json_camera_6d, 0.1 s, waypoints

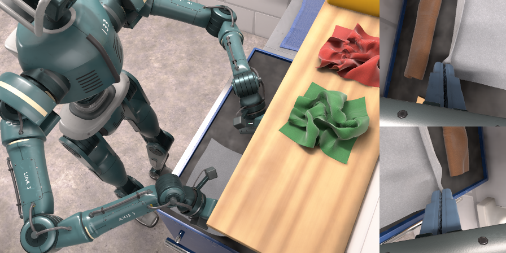R 108 250 937, 74 49 47, 56 -6 -82, 2. L 216 79 1018, 33 91 24, -60 1 80, 2. Base. Camera 1417, -12 -50 -86
{"right": {"position": [0.108, 0.250, 0.937], "rotation": [0.377, -0.869, 0.321, 0.563, -0.060, -0.824], "gripper": 0.002}, "left": {"position": [0.216, 0.079, 1.018], "rotation": [-0.730, 0.405, -0.550, -0.599, 0.007, 0.801], "gripper": 0.002}, "base": [0.000, 0.000, 0.000]}

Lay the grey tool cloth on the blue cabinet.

{"right": {"position": [0.085, 0.231, 0.929], "rotation": [0.377, -0.868, 0.321, 0.563, -0.060, -0.824], "gripper": 0.001}, "left": {"position": [0.193, 0.060, 1.011], "rotation": [-0.725, 0.405, -0.557, -0.610, -0.002, 0.793], "gripper": 0.002}, "base": [0.000, 0.000, 0.000]}
